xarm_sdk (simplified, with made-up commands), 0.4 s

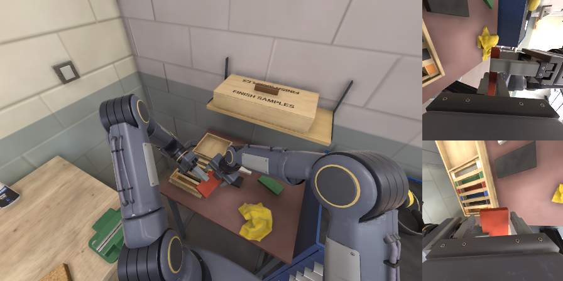R 415 226 154, 7 41 -91, -15 -90 -42, 79. L 380 254 159, -15 -89 -42, -7 -42 91, 15. Base. Camera 45 42 776, 62 34 -70, 48 -88 0
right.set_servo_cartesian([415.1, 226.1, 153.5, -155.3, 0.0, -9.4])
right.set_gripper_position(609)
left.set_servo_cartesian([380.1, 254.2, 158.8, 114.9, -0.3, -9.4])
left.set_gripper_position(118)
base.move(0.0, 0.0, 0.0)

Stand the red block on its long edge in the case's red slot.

right.set_servo_cartesian([416.5, 206.6, 186.0, -155.4, 1.4, -12.2])
right.set_gripper_position(632)
left.set_servo_cartesian([380.2, 254.7, 159.1, 114.9, -0.3, -9.4])
left.set_gripper_position(0)
